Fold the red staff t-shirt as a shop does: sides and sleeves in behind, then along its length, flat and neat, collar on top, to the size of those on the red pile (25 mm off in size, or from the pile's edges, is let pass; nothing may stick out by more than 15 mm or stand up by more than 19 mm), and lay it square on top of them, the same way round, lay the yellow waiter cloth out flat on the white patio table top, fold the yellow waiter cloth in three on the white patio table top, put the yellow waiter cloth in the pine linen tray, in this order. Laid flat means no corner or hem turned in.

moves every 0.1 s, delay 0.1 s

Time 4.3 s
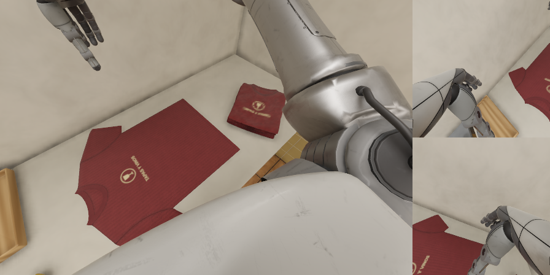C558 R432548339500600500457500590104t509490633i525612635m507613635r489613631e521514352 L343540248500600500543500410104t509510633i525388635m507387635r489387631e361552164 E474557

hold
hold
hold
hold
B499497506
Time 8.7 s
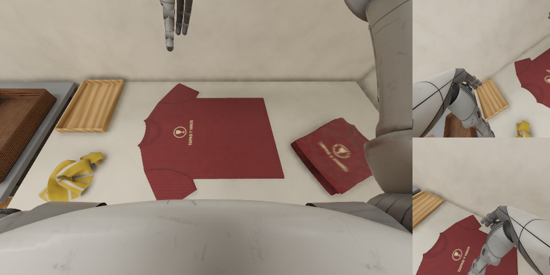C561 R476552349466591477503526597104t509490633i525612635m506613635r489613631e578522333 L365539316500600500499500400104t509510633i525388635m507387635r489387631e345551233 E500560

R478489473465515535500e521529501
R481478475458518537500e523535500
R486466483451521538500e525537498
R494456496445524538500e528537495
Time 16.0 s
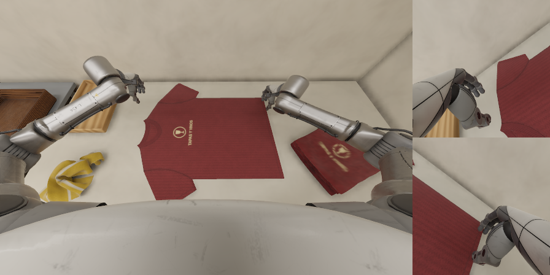C561 R582654387500600500500500600049t513518634i525583635m507584635r489584631e630595287 L423635381500600499499499400050t513482634i525416636m506417635r489416631e371596285 E500560

R500509500 L510542512
R500509500 L509540511
R500508500 L507536509
R500506500 L505528506
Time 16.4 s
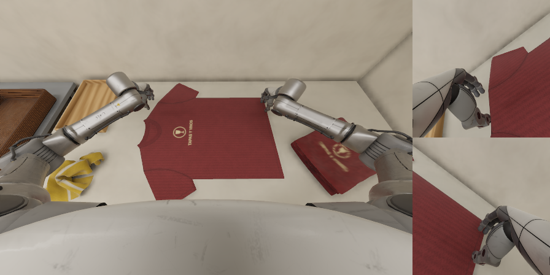C561 R582658387500600500500500600049t513518634i525583635m507584635r489584631e628597286 L427652387500600499499499400050t513482634i525416636m506417635r489416631e379605287 E500560

R500504500 L503518503
R500501499 L501509501
L500503500
hold
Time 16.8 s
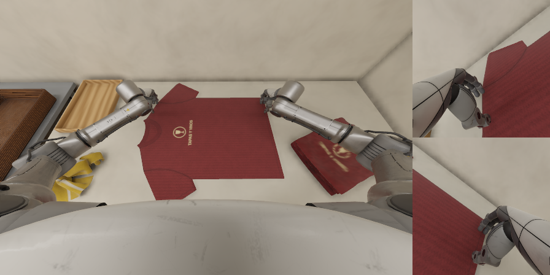C561 R582660388500600500500500600049t513518634i525583635m507584635r489584631e628597286 L429659388500600500499500400050t513482634i525416636m506417635r489416631e381608287 E500560

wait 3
R499499499
hold
L500498499
hold
hold
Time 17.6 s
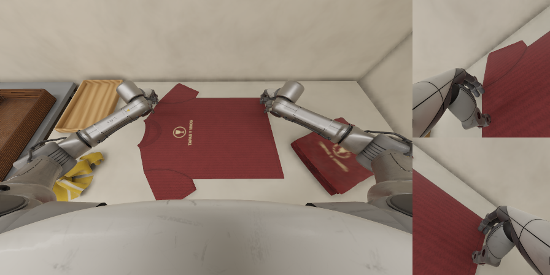C561 R581659388500600500500500600049t513518634i525583635m507584635r489584631e628598286 L429659388500600500499500400050t513482634i525416636m506417635r489416631e381608287 E500560

hold
R500504499 L499505499501500500500
R499513499502500500500 L499514499502500500500
R499515499 L499516499502500500500
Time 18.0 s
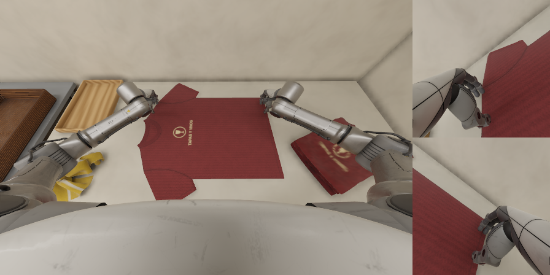C561 R581662388500600501500499600049t513518634i525583635m507584635r489584631e627599286 L428662388500600501499501400050t513482634i525416636m506417635r489416631e382609286 E500560

R500510499 L499510499
R500504499501500500500 L500505499
R500503499 L500503499
R500503499 L500502499
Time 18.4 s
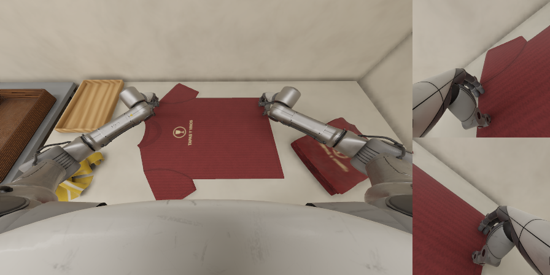C561 R581666388500600502500498600049t513518634i525583635m507584635r489584631e626601285 L428666389500600502499502400050t513482634i525417636m506417635r489416631e383611285 E500560

R500503499 L500502499
R500503499 L500503499
Rm500499500 Lt500499500
Rt500499501 L500502499
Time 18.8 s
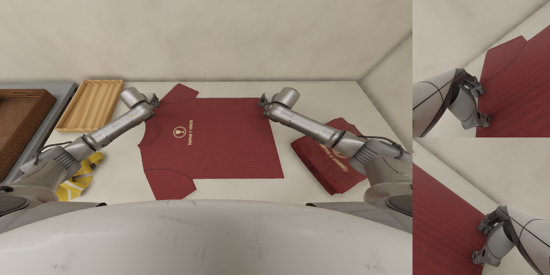C561 R581666388500600502500498600049t513518634i525583635m507584635r489584631e625602286 L428666389500600502499502400050t513482634i525416636m506416635r489416631e384611286 E500560

hold
R500503499
Lt500499501
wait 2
R500503499t501503500i500497500m500496500r500496500 Lt501497500i500504500m500504500r500504500
Rt501505500i500495500m500495500r500495500 Lt501495500i500505500m500505500r500505500
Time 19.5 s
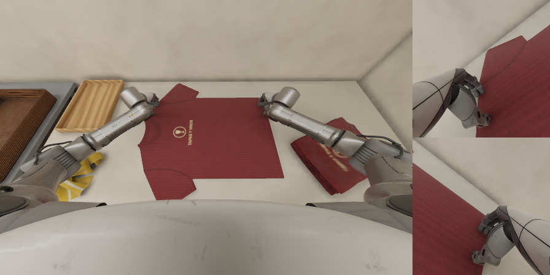C561 R581666389500600502500498600049t513518634i525583635m507583635r489584631e625602286 L428666389500600502499502400049t513482635i525417636m506417635r489416631e384611286 E500560

Rm500495500r500495500 Li500505500m500505500r500505500
Ri500496500m500495500r500495500 Lt501494500i500506500m500505500r500505500
R500502499t501506500i500496500m500495500r500495500 Li500506500m500505500r500505500
Ri500496500m500495500r500495500 Lt501494500i500506500m500505500r500505500
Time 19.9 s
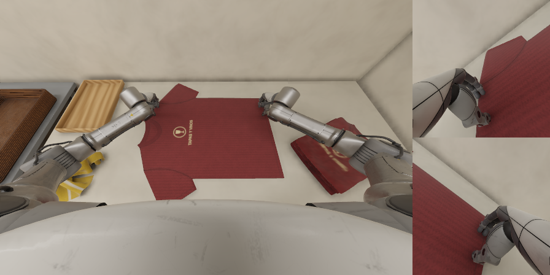C561 R581666389500600502500498600042t513519634i525578635m507577635r489578631e625602286 L428666389500600502499502400040t513480635i525423636m506423635r489422631e383611286 E500560

Rt501506500i500496500m500495500r500495500 Lt501493500i500506500m500505500r500505500
R500503499t501506500i500496500m500495500r500495500 Li500506500m500505500r500505500
Rt501507500i500496500m500495500r500495500 Lt501492500i500506500m500505500r500505500
Rt501507499i500496500m500495500r500495500 L500502500t501492500i500506500m500505500r500505500
